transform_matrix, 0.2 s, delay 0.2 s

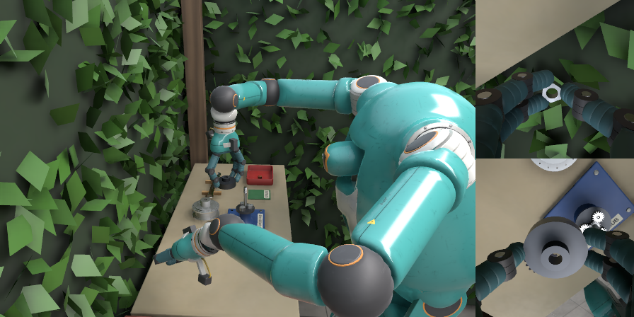R 454 -107 167, 0 0 -100, -70 -71 0, 49, tips 0 -34 145, 12 32 146, -12 32 146. L 569 164 94, 66 -44 -61, 67 71 22, 6, tips 0 13 145, 12 -9 147, -12 -12 146. Base. Camera 355 895 652, 6 -92 -39, -100 -6 -1
right matrix: 0.710 -0.704 -0.001 0.454 -0.704 -0.710 0.001 -0.107 -0.002 0.000 -1.000 0.167; gripper: 0.049; thumb: 0.000 -0.034 0.145; index: 0.012 0.032 0.146; middle: -0.012 0.032 0.146
left matrix: -0.335 0.670 0.662 0.569 0.550 0.710 -0.440 0.164 -0.765 0.216 -0.607 0.094; gripper: 0.006; thumb: 0.000 0.013 0.145; index: 0.012 -0.009 0.147; middle: -0.012 -0.012 0.146
base: 0.000 0.000 0.000

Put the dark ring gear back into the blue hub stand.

right matrix: 0.997 0.077 -0.002 0.427 0.077 -0.997 0.004 -0.123 -0.002 -0.004 -1.000 0.168; gripper: 0.034; thumb: 0.000 -0.017 0.141; index: 0.012 0.020 0.143; middle: -0.012 0.019 0.143
left matrix: -0.336 0.670 0.662 0.569 0.551 0.710 -0.439 0.164 -0.764 0.217 -0.607 0.094; gripper: 0.000; thumb: 0.000 0.005 0.142; index: 0.012 -0.003 0.144; middle: -0.012 -0.006 0.143
